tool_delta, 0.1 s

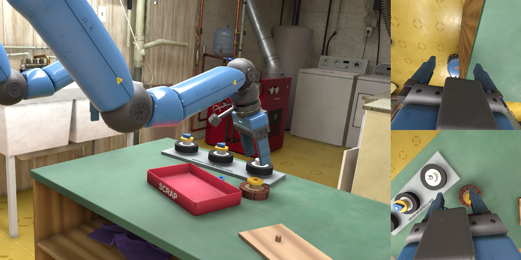R 183 295 946, 31 94 14, 41 0 -91, 62. L -278 298 1215, 0 100 0, 72 0 -69, 94. Base. Camera 385, 2 25 97, 100 -8 0

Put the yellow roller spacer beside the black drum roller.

R474529495500500500500 L500500500 B500500500
